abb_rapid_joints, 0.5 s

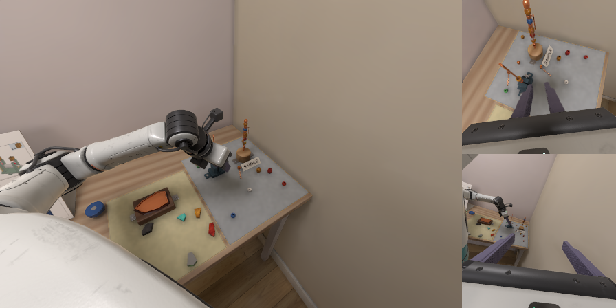R joints -5 70 82 120 -49 94 -17, 278 -334 488, 67 66 -34, 74 -62 26, 128. L joints 41 56 -42 128 -133 90 51, 479 250 104, 50 -3 -86, -5 -100 0, 32. Torso joints 347. Base. Head 28 43. Camera 143 39 520, 65 34 -68, 46 -89 0
T_ROB_R: MoveAbsJ [-4.9,70.5,82.5,120.0,-49.2,94.5,-16.6], vmax, fine, tool0;
T_ROB_R: g_MoveTo 128.0;
T_ROB_L: MoveAbsJ [40.7,55.6,-41.9,128.2,-132.7,90.1,51.3], vmax, fine, tool0;
T_ROB_L: g_MoveTo 31.8;
Set_torso [347.5];
Set_base [0.0,0.0,0.0];
Set_head [27.6,42.6];

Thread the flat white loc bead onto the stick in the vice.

T_ROB_L: MoveAbsJ [42.7,40.0,-52.5,121.4,-143.6,90.6,50.6], vmax, fine, tool0;
Set_base [0.1,0.0,0.0];
